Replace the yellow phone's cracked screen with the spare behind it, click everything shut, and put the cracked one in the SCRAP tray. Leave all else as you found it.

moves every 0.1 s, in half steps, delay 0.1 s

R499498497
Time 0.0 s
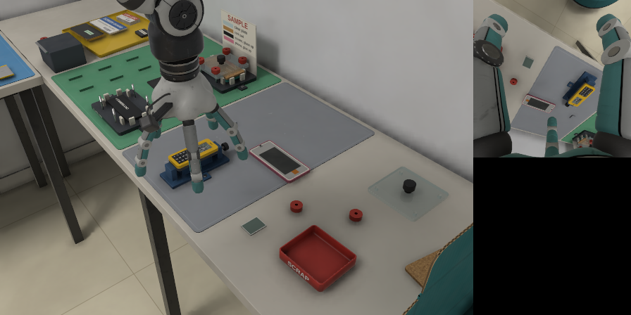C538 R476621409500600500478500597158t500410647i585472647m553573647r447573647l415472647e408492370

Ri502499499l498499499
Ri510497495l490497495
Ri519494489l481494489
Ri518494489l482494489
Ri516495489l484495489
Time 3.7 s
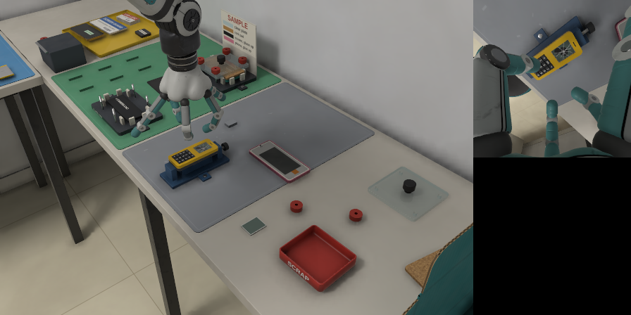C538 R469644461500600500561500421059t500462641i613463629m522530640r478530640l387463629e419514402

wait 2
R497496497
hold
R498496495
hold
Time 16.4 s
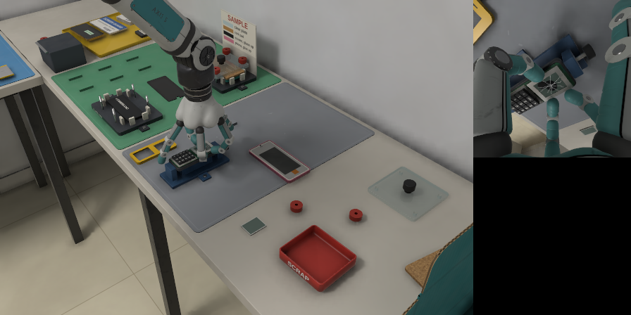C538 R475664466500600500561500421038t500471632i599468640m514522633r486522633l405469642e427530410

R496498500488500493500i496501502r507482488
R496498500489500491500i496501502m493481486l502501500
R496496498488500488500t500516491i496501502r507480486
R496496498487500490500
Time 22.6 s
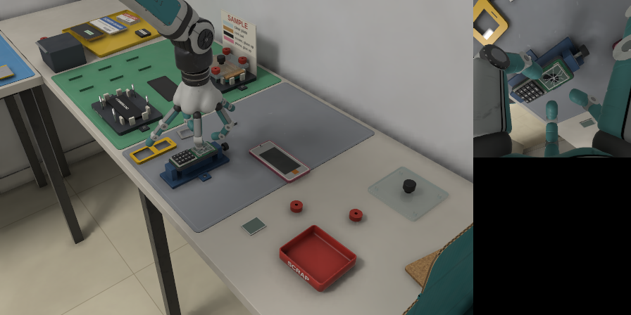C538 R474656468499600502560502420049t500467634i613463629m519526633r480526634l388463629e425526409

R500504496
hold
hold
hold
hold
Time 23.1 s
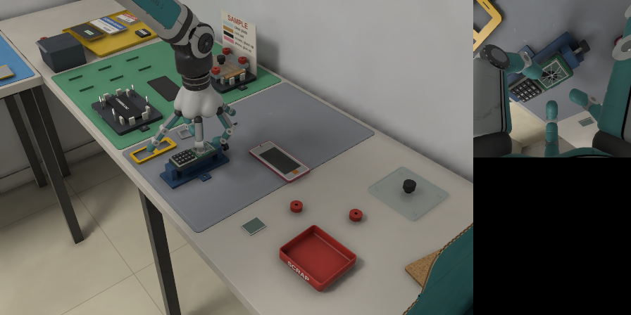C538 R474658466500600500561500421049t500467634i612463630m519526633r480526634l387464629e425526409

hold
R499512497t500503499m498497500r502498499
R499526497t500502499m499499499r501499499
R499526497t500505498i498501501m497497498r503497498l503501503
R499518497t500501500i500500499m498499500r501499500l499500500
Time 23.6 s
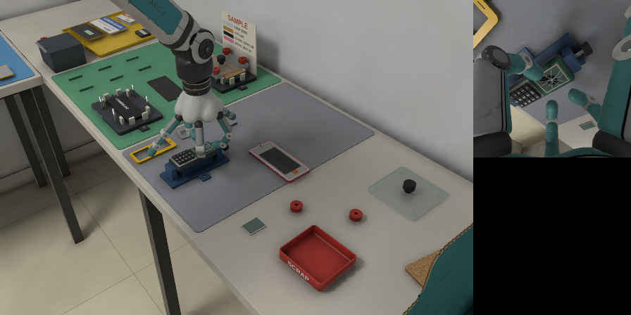C538 R474662466500600500561500421046t500469633i612463630m518524633r481525633l387464629e426528410

R499510497i501500499m499499500r501498499l499500500
R498504499t500503498i498501502m497496498r503496497l503501503
Rt500500499i501500499m500499500r501499500l500499500
Rt500501499i501500500m499498500r502498500l500500499
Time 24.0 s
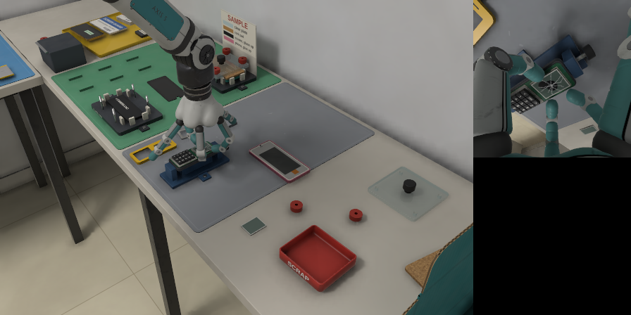C538 R474664466500600500561500421039t500472632i611464630m516522631r484522631l389464631e426530410

Rt500499502m501501502r499501502
Rt500500501m501501501l498500498
R499498497t500501501m500499501r500499501l497499497
R499500497t500505500m497496500r503496500
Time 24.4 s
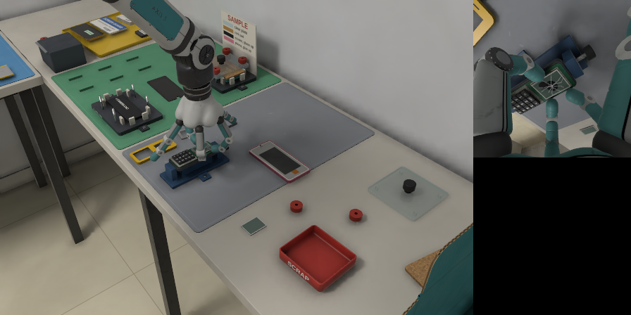C538 R474664466500600500561500421040t500471633i613464629m516522633r484522633l391465632e426530410

Rt500508500m495493500r505493500
Rt500510500m497496500r503496500
Rt500500499m500499499r500499499
Rt500502497i498500501m499497497r501497497l498499498
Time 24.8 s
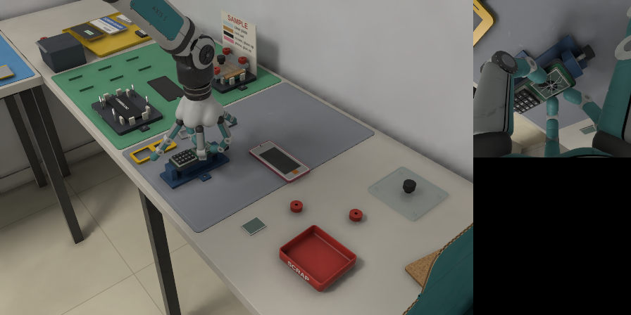C538 R474664466500600500561500421033t500476634i613464629m514520634r486520634l390464632e426530410

Rt500504495i495501504m497494495r503494495l501500501
Rt500507496i494502505m497494496r503494496l505502504
Ri494502505l507502506
Rt500507496i494502505m498493497r502494497l507502505
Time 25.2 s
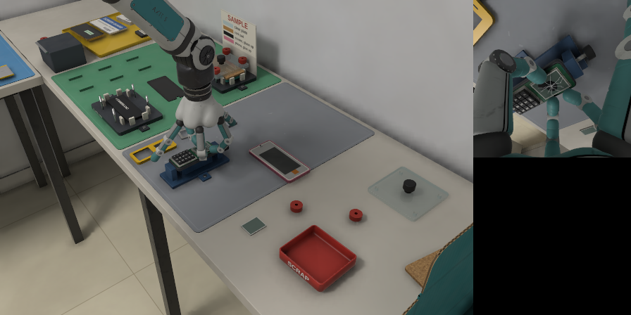C538 R474664466500600500561500421032t500475633i608465633m513520632r487520632l393465634e426530410

R499496497i494502505l506502505
R499490497i494502504r501493497l505502504
R497482497t500508495i494502504m499493496l505502504
R499472497i494502504l502501501
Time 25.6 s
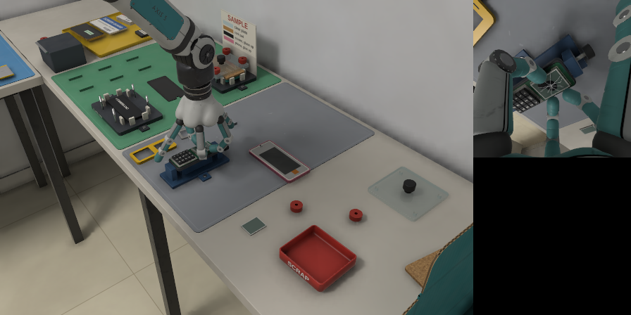C538 R474664466500600500561500421032t500475633i602467638m512519633r487519632l399467639e426530410

R498468499t500508495i493502504
R498478499i493502504
hold
Ri495502503m500493497r500493497
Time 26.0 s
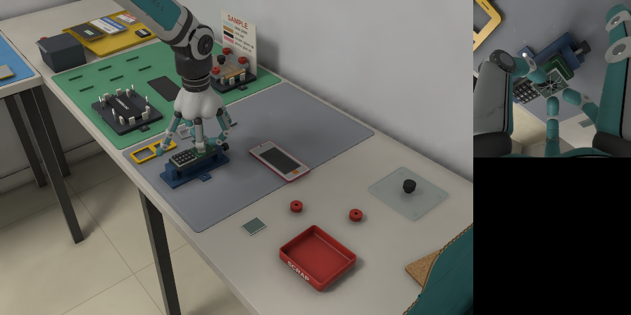C538 R474659466500600500561500421032t500475633i594469642m513519632r487519632l405469643e425526409

hold
hold
R501488494
R500478485502500501500
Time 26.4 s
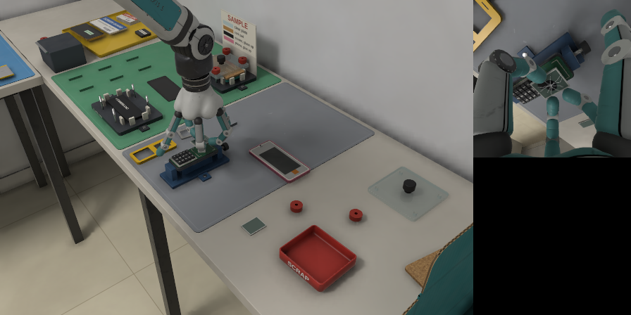C538 R474659466500600500561500421032t500475634i590471645m513519632r487519632l405469643e425527409

R503482462505500504500
R507494438508500508500
R512498418511500509500t500508494m501493497r499493497
R513498405511500509500
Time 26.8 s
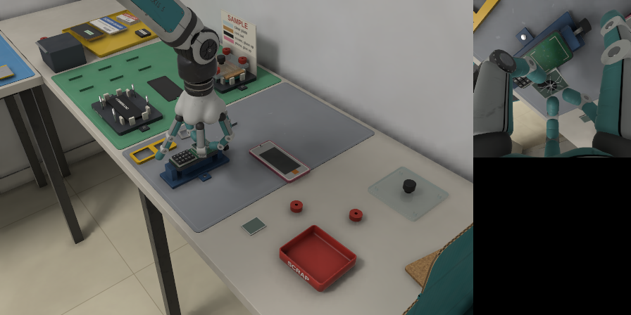C538 R476656457496600504561506421032t500475634i590471645m513519632r487519632l405469643e426522404

R512504403511500509500
R511516409511500509500
R510540428510500507500t500509494m502493498r498493498
R506560452507500505500
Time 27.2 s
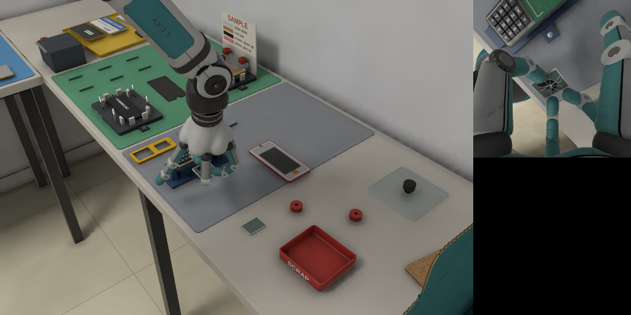C538 R478658439490599512560516422031t500474633i589471645m513519632r487519632l405469643e431517393

R500564474
R500554491
R499536497
R498522499
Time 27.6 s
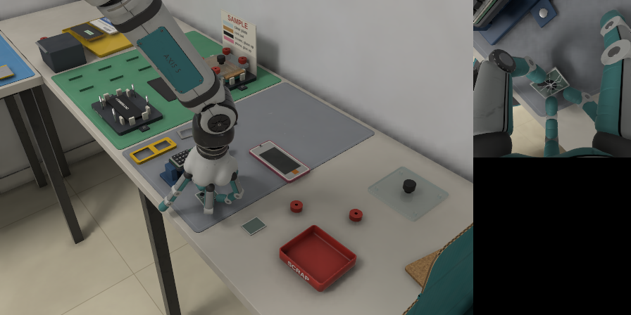C538 R479672433488598515560519422033t500474633i589471645m514519633r485519633l405469644e438525392

R499510497
R499504497
hold
hold
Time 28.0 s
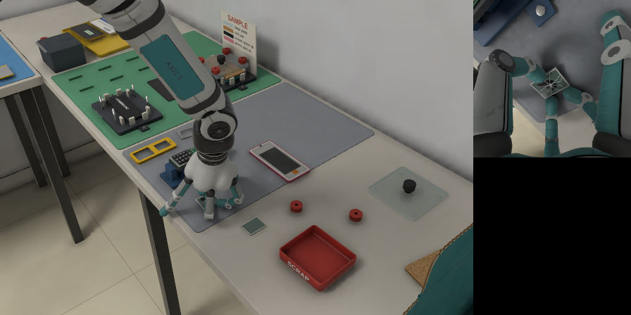C538 R479674433488598515560519422033t500474633i590471645m514519633r485519633l405469644e439527393

hold
Rt500505497m500497498r500497498l497499498
Rt500501500m500499500r500499500l499500500
R498496499t500499500m500501500r500501500
R498492499m501501500r499501500
R499478497t500498500
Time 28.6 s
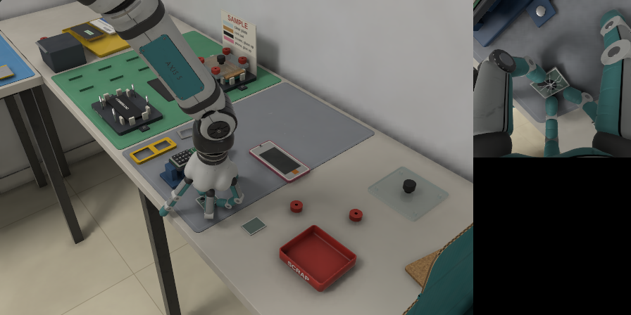C538 R479674433488598515560519422033t500474634i590471645m514519633r485519633l405470644e439527393

R500460496t500496500i510497495m503504500r497504500l493497495
R505436493t500498499i516495490l491497493
R515424487499500497500i516495489m502503499r499503499l486495489
R532434471493498495500i509497493m500502499l488496490
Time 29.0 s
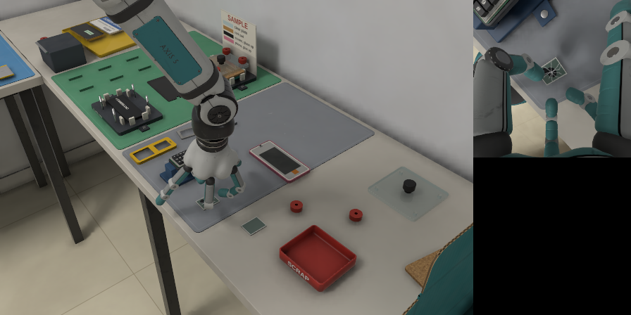C538 R480664432489598515560519422041t500471633i601467639m517522633r483522633l399467639e437521391

R552454455490496493500i507498495l491497492
R570476445487496490500i506498495
R577494440487498490500l497499498
R570508443487498490500i506498495
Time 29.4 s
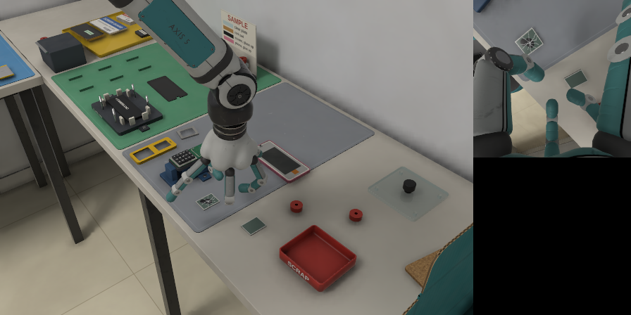C538 R490656424493599508563511423041t500471633i606466635m517523632r483523632l389464631e436517385

R558516451489498491500i505498495
R536532468492498492500
R516544483
R503540493
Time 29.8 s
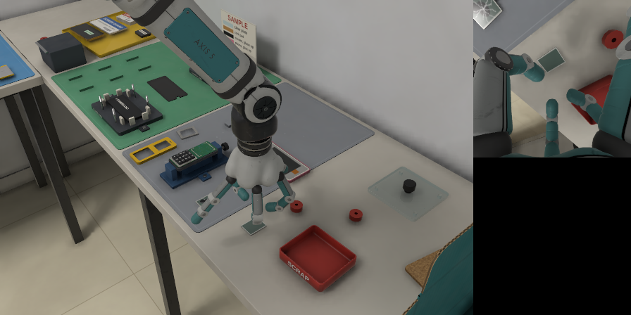C538 R504661414499600500564501423041t500471633i612464630m517523632r483523632l387463629e441522383

R501524498
R498512499
R498506499
hold
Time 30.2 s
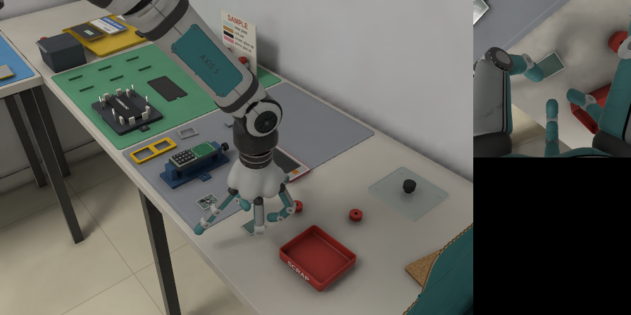C538 R504667413500600500564500423041t500471633i612463629m517523632r483523632l387463629e444526384

hold
hold
R496508505500502500500
R493520512500506500500
R493530510
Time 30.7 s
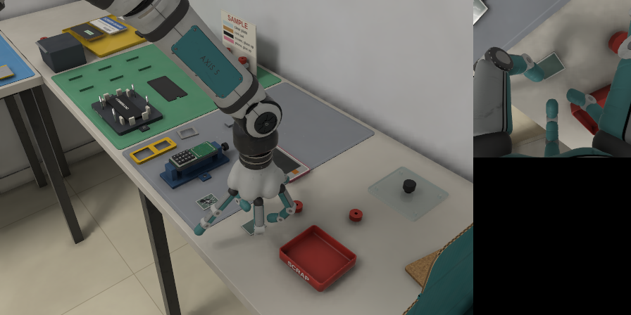C538 R504667414500600500564500423041t500471633i612463629m517523632r483523632l387463629e444527385

R497534503
R498526499
R498516499
R499508497
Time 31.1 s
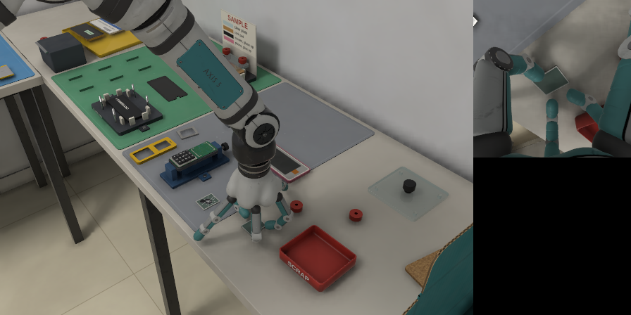C538 R503675416500600500562500421041t500471633i612463629m517523632r483523632l387463629e446532387

R497504497
hold
hold
hold
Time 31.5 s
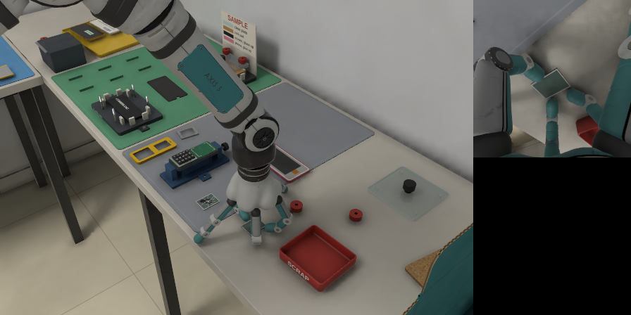C538 R503676416500600500562500422041t500471633i613463629m517523632r483523632l387463629e447533387

R499500497t500504500m498497500r502498500
Rt500508500m496494500r504495500
Rt500510500m494492500r506492500
Rt500501500m500499500r500499500
Rt500502497i498501502m499498497r500498497l502501502
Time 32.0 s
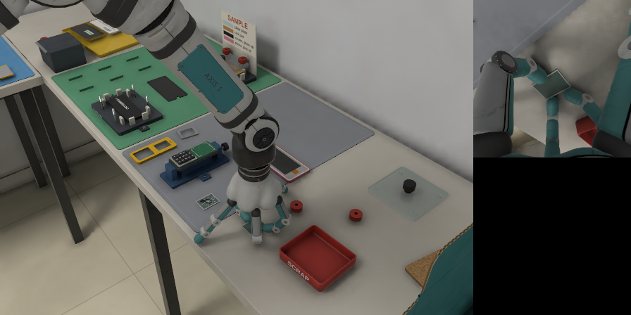C538 R503676416500600500562500422033t500476634i613463629m514521634r487521634l387463629e447533387

Rt500504495i495502504m499496495r501496495l505502505
Ri494502505l506502505
Rt500505497i494502505m499495498r502495498l506502505
Ri494502505l506502505
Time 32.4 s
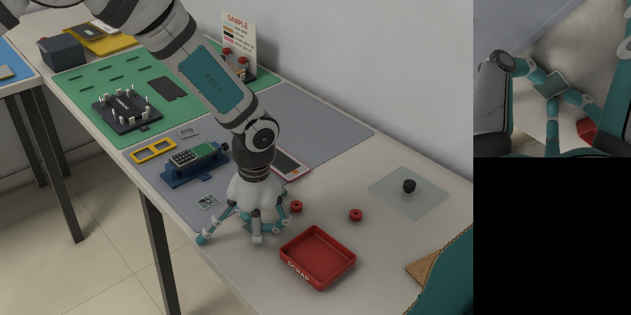C538 R503676416500600500562500422033t500475632i608465633m513520632r486520632l392465634e447533387

R498496499i494502505l506502505
R498490499i494502504r501496498l506502505
R499480497t500506497i494502504r500496498l506502505
R499460497i494502504
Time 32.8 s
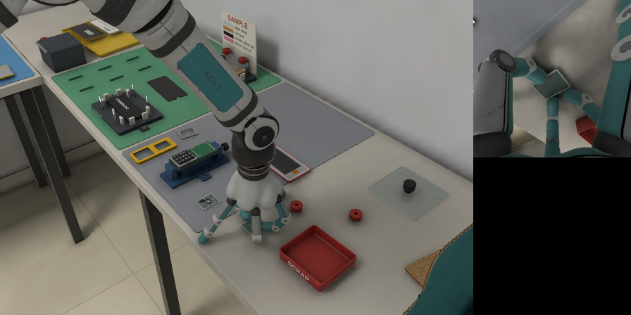C538 R503675416500600500562500422033t500475632i602467637m513520632r487520632l397467638e446533387

R497440501i493502504
R492424514
R481422529t500506496i493502504m500495498r500495498l501500501
R468442554500502500500
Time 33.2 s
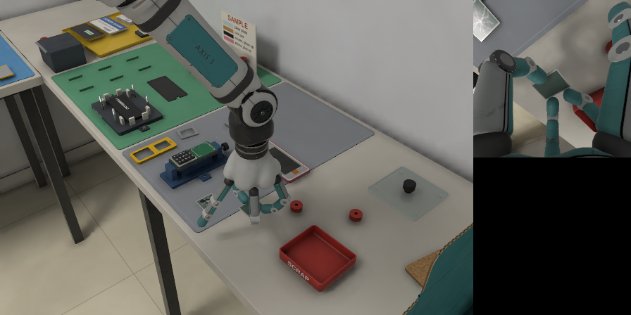C538 R502662418500600500562500422033t500475633i595469642m513520632r487520632l400468640e442525386

R455470574i495501503
R449488587
R447494591
R446498590
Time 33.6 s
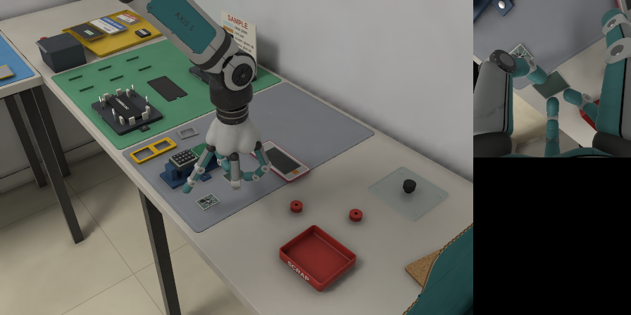C538 R493656435500600500561500421033t500475633i590470645m513520632r487520632l402468641e435520392

R446498588
R448498589
R447498586
R454498576
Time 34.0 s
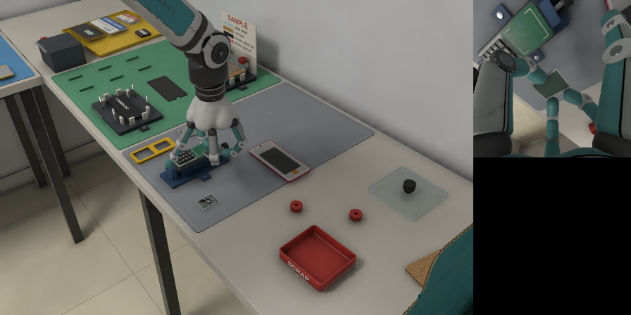C538 R481656455500600500561500421033t500475633i590470645m513520632r487520632l402468641e429522402

R463500560
R478508536i499501500m501495498r499495498
R490512513
R497512501
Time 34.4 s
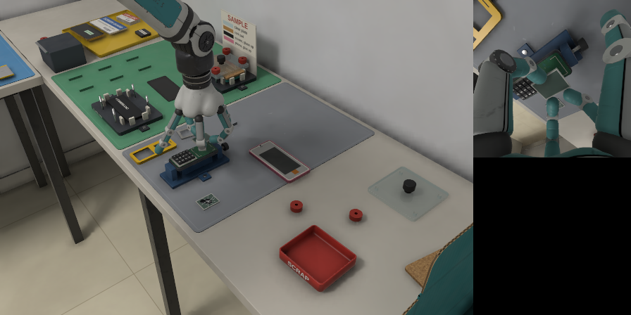C538 R475657466500600500561500421033t500475633i589470645m513520632r487520632l402468641e425525408

R498506499
hold
R499498497
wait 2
Rm502495499r498495499
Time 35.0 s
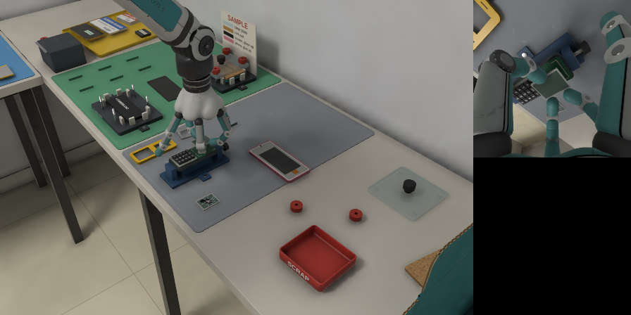C538 R474659466500600500561500421033t500475633i589471645m514520632r487520632l402468641e425527409

hold
hold
R497506497495500502500
R498516495489500504500
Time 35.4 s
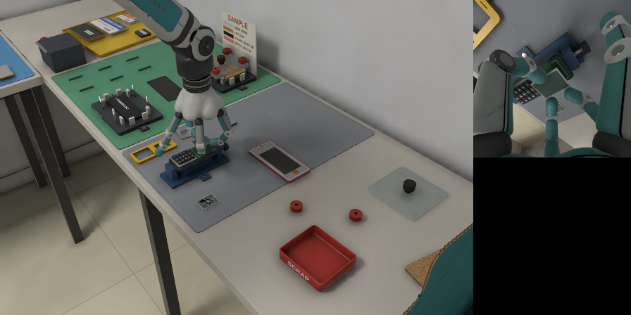C538 R474659466500600500561500421034t500475633i589471645m515520633r485520633l402468641e425527409

R499518497
R499512497
R497508497
R499504497
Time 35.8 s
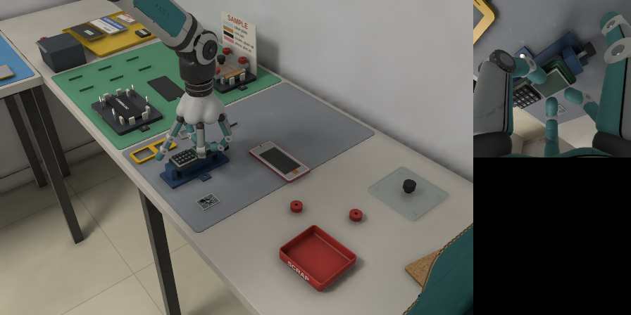C538 R474663466498600495561498421034t500475633i589471645m515520633r485520633l402468641e427531411

R502500501
R503498503
R501498503
R497500501504500500500m500495497r500495497
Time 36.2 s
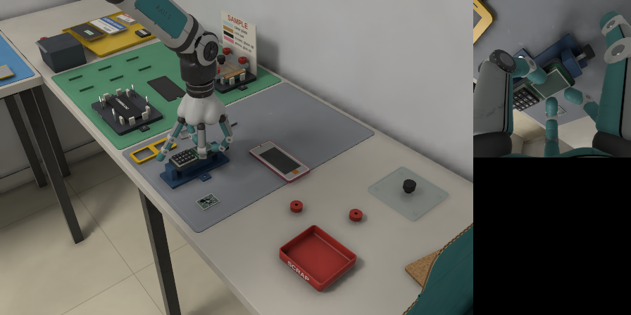C538 R475664466498600495561498421034t500475633i589471645m515520633r485520633l402468641e427532411

R496502498511500500500
R498502495513500499500
R498502495509500500500
hold
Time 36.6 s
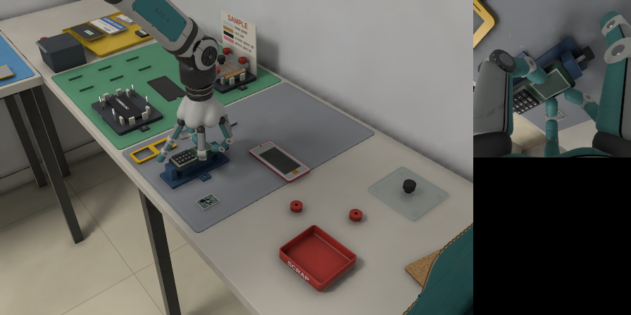C538 R475664467498600502561503421034t500475633i589471645m515520633r485520632l402468641e427530410

hold
Rt500505497m500496498r500496498
R496498498t500502499m500499499r500499499l499500500
Rt500499500m500501500r500501500
R499496497
R499484497497500497500t500498500m501501500r499501500
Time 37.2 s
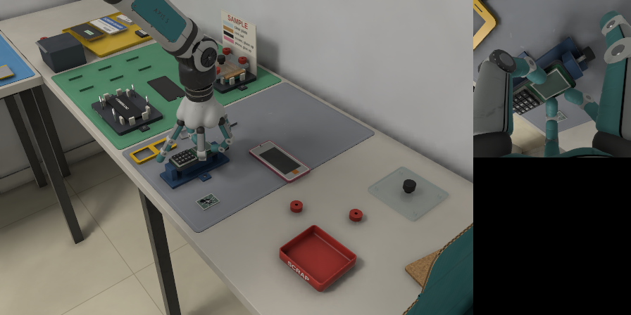C538 R474664467498600503561504421034t500475633i589471645m515520632r485520632l402468641e427530410

R499472497493500495500t500497500i509497495m502503500r498502500l495498496
R496470498i516495491r498502500l490497493
R497476497l490496492
R498484495i515495490l491497492
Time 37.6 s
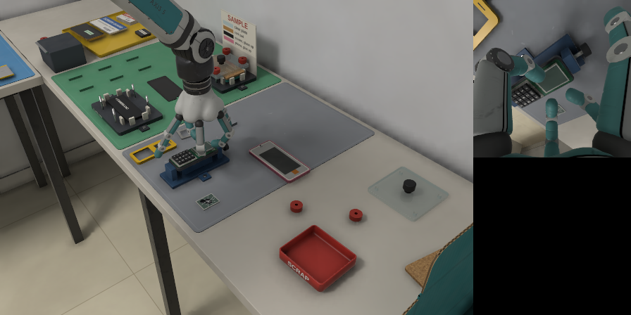C538 R474660467500600500561500421039t500472633i596469641m517522632r484522632l398467638e425527409

R499490497l494498494
Ri507497494r500501500l495499496
Ri504499497
hold
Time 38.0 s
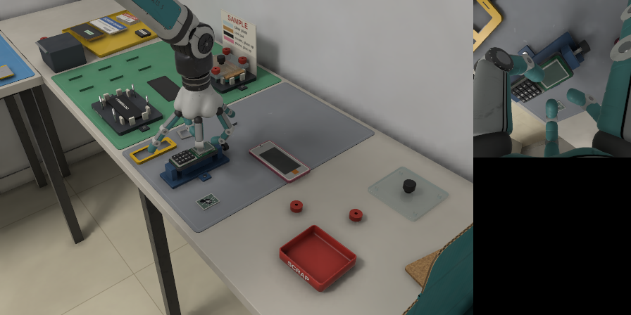C538 R474658466500600500561500421041t500471633i610464632m517523632r483522632l390464631e425526409

hold
R500510500i501500499
R502522501i502499498
R500524500
